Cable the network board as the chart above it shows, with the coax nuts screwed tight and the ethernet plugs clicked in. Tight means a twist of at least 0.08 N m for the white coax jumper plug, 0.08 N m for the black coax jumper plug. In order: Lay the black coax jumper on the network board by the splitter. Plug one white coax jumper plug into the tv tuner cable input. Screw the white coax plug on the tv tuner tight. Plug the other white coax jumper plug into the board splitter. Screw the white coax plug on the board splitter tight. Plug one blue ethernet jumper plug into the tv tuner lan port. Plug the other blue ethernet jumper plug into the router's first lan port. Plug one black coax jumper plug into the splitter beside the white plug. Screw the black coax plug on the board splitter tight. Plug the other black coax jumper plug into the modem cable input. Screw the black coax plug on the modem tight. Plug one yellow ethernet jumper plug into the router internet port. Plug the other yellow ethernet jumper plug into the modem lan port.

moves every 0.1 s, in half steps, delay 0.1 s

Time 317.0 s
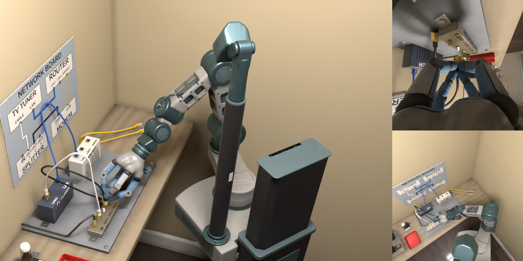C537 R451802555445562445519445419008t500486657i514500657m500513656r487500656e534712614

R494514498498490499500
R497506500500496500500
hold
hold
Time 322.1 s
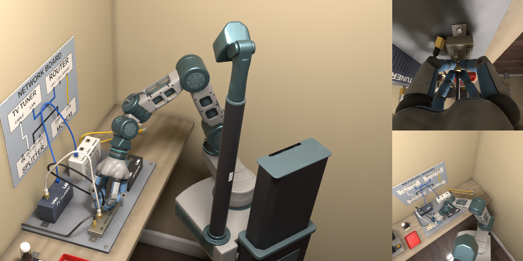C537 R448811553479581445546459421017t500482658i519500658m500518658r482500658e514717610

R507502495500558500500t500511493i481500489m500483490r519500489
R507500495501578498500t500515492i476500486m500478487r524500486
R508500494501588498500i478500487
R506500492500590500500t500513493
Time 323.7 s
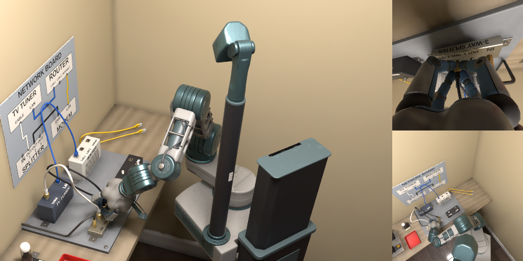C537 R449812551451581532413458473012t500484656i516500656m500515656r484500657e514720574

R503498500500494497500t500504497i492500495m500493495r508500494
R503496500501484498500t500496500i503500500m500504500r497500499
R504494501501470498500t500493501i507500501m500507501r493500501
R505492504501444498500t500493502i507500501m500508501r493500501
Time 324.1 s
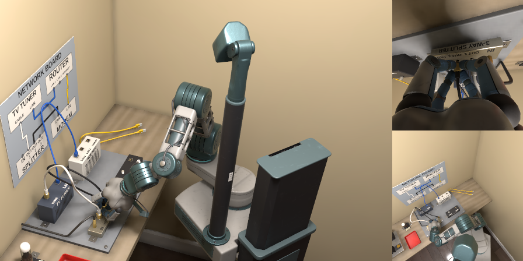C537 R449811551448581528416458465016t500482656i518500657m500517656r482500656e515719576

R502494507501422498500t500496501m500508502
R501496508498412499500i502500500m500507501r498500500
R501498506498408499500m500506501
R501500506500406497500i499500500m500504501
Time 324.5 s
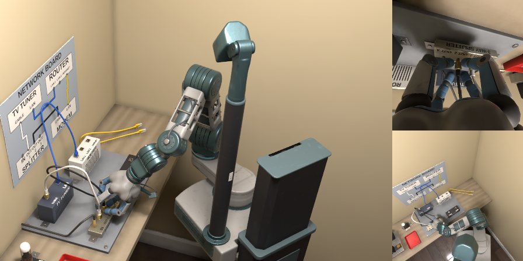C537 R449811552442581496448459426028t500477657i524500657m500524657r476500657e522714593

R503500503501406498500
R504500501500404500500
R496500505500406500500m500503501
R489504507498406499500m500500501
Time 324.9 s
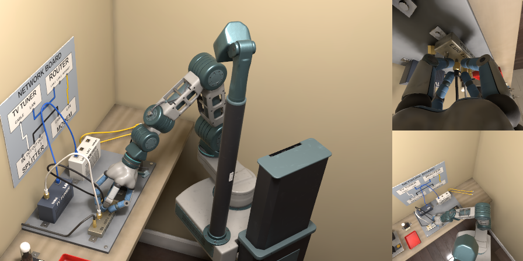C537 R449811552457581461507459409030t500477657i523500657m500526658r477500657e525712607

R489506507498412499500m500498500
R494506508497444500500m500497499
hold
R502502501500496500500
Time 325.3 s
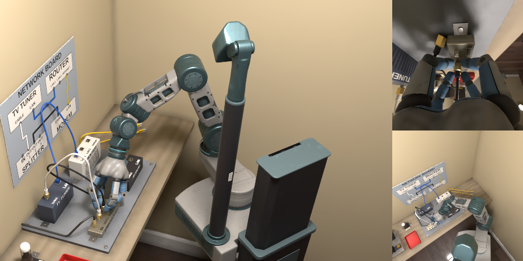C537 R448811552481581445549459423029t500477657i523500657m500525658r477500657e512716610

Rm500499500
hold
hold
hold
R500500500500502500500t500510500i495500500m500495500r510500500
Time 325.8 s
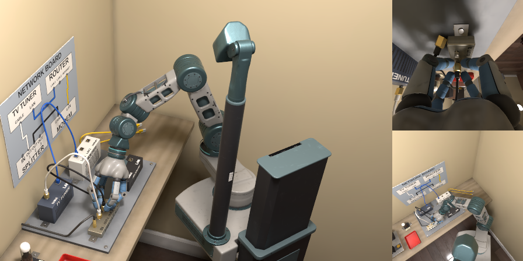C537 R448811553482581444550459424028t500477657i523500657m500523657r477500657e512717610

R500500500501506498500
R500500500501508498500t500505500i495500500m500495500r505500500
R501500498500510500500t500498500i495500500m500495500
R504500498500520500500t500500499i499500499m500499499r501500499
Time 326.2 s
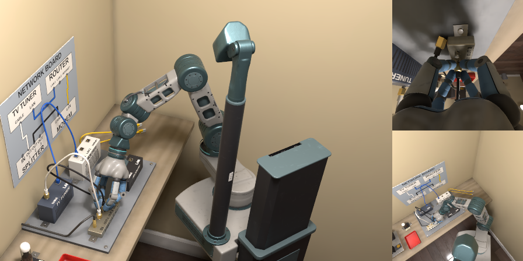C537 R448811553481581445547459422018t500483658i519500658m500519658r483500658e512716610

R505500497500534500500t500509496i492500495m500491495r511500495
R505500494500558500500t500515494i485500492m500485492r518500491
R508500494500578500500t500515493i483500491m500483491r520500490e558484483
R509500492500588500500t500515492i482500490m500481489r520500488e546492476
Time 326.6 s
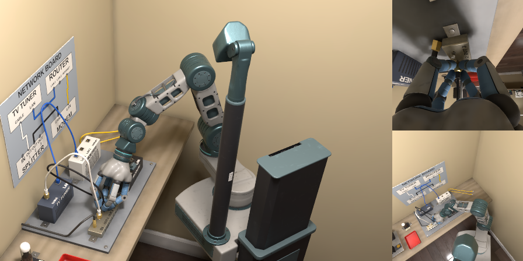C537 R448812553467581452525459412015t500483657i517500657m500518657r484500657e519714609

R508500491500590500500t500516492i480500489m500478488r523500487
R506500490500590500500t500517491i479500488m500477487r524500486
R503498490500590500500
R502498488499590502500
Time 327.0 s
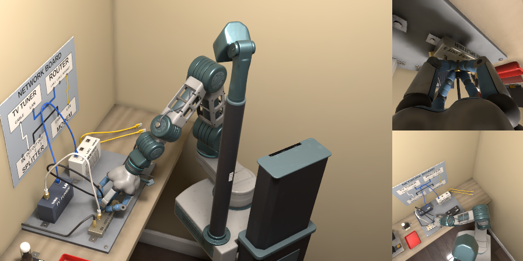C537 R449812552445582483467459415014t500484657i516500656m500517657r485500657e525712601

R500498487500590503500
R499498489500590500500
R498498490500586500500
R498500493499556502500
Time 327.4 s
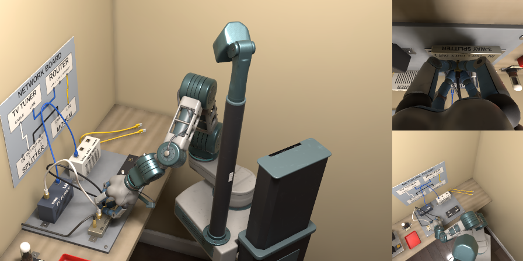C537 R449812552445581520422459452014t500484657i516500656m500517657r485500657e517717582

hold
hold
hold
Rt500515492i481500489m500480488r521500487
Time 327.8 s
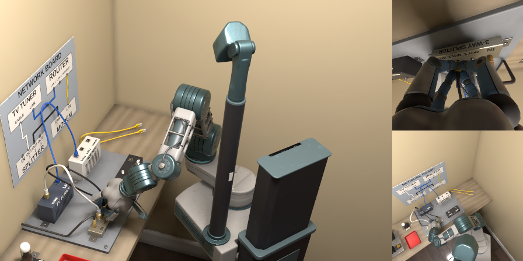C537 R449812551451581532413458473014t500484657i516500656m500517657r485500657e514720574

Rt500517491i479500487m500477486r523500485
R500498497t500514492i481500489m500480488r521500487
R500498497501496498500t500506496i491500495m500490494r510500494
R501498498501488498500t500497499i503500500m500502499r497500499
R501496498500480497500t500493500i507500501m500506500r493500500
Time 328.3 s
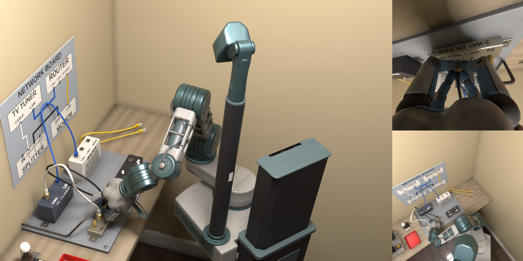C537 R449812551450581532414458472014t500484657i516500656m500517657r484500657e514720574

R502494501500458497500t500493501i508500502m500506501r492500501
R501494506500432500500i506500501m500507501
R501494508500414500500t500499500i502500500m500507501r497500500
R502496507501408498500m500506501r499500500
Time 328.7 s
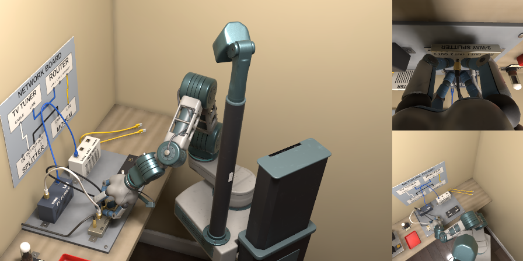C537 R449811552442581511431459441027t500476658i524500658m500522657r477500658e518716585

R501500506500408497500t500501500r501500500
R502500504500406497500
R506500502498404499500i499500500
R506500499500404500500m500501501
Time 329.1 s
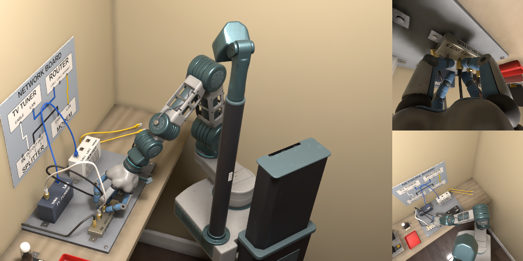C537 R448811553447582478474459412028t500477657i525500658m500524657r477500658e525712603

R493500505499406502500
R489506507500406500500m500499500
R492506509500426500500m500498500
R496506507498462499500
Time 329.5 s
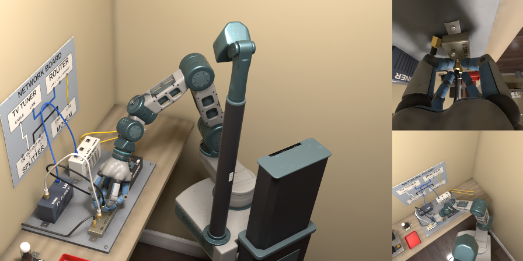C537 R448811552477581447542459419029t500477657i523500657m500525658r477500658e517714609

R500502503m500498500
R500500500500500500500
hold
R500502500
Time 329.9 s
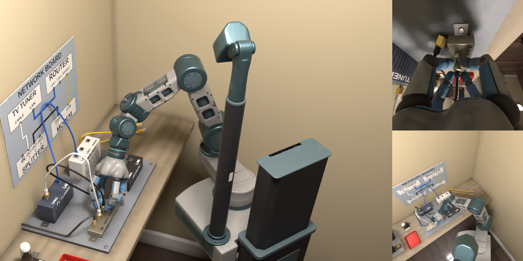C537 R448811553482581444550459424027t500477657i523500657m500523658r477500658e512716610

Rt500505500i495500500m500494500r506500500
R500500500500504500500
R500500500500506500500t500505500i495500500m500494500r506500500
R502500501500508500500t500501500i495500500m500494500r506500500
R503500500500514500500t500505497i493500496m500493496r507500496
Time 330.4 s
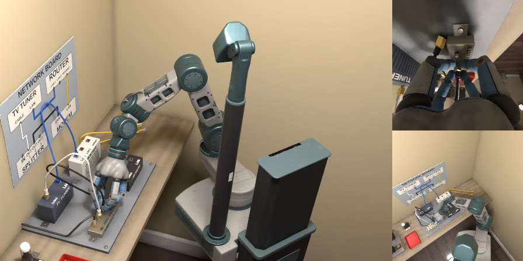C537 R448811553481581445548459423018t500481658i519500658m500518658r482500658e512716610

R504500498500526500500t500510494i486500492m500485491r515500491
R504500498500546500500t500514493i480500488m500479487r521500487
R507500495501570498500t500511495i483500491m500483490r518500489
R508500494501584498500t500512494i481500490m500481489r520500488
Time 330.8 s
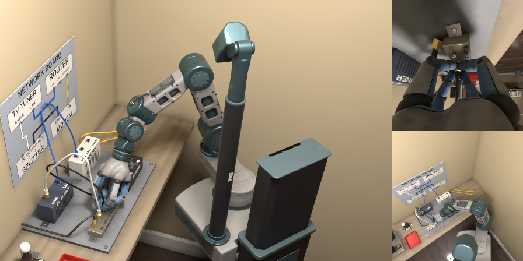C537 R448812553470581450531459415014t500483656i517500657m500516657r484500657e518714609

R508500494500588500500t500513493i479500488m500479487r522500486
R506500492500590500500m500478487r523500486e509502458
R505500491500590500500
R505498491499590502500
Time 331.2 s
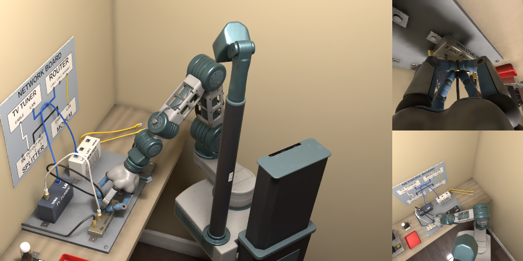C537 R449812552449582473482459411013t500484656i517500656m500516657r484500657e525712603

R502498491499590502500
R501498490500592500500
R499498492500592500500
R499500492500572500500
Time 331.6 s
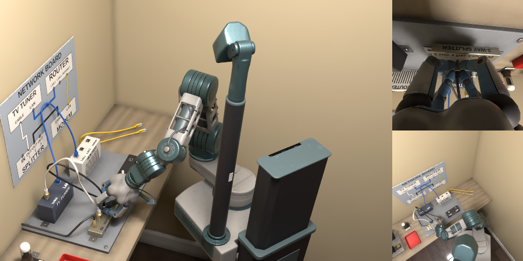C537 R449812552443581510431459441013t500484656i517500656m500515657r484500657e518716584

R501500496500536500500
R503498497
hold
hold
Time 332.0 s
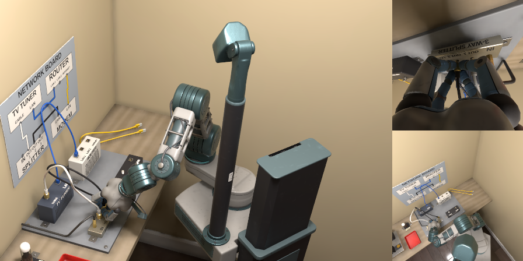C537 R449812551451581532413458473013t500484656i517500656m500515657r484500657e513720574

R503498497501498498500t500513493r522500487
R503498500501492498500t500509496i485500492m500485491r516500491
R503496500501482498500t500500499i497500497m500497497r503500497
R504496501501470498500t500494501i505500501m500506500r494500500
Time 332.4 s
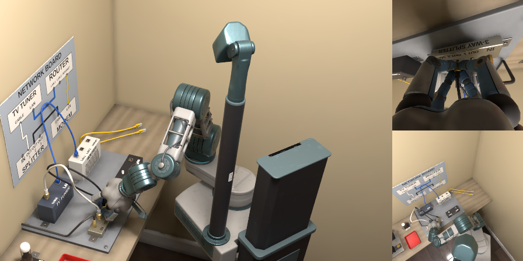C537 R449812551450581531414458471013t500484656i517500656m500516657r484500657e514719575

R503494503501446498500t500494501i506500501m500507500r493500500
R502494507501422498500t500494502i506500502m500508501r493500501
R501494508500410500500t500498501i503500501m500508502r497500501
R502498507498406499500
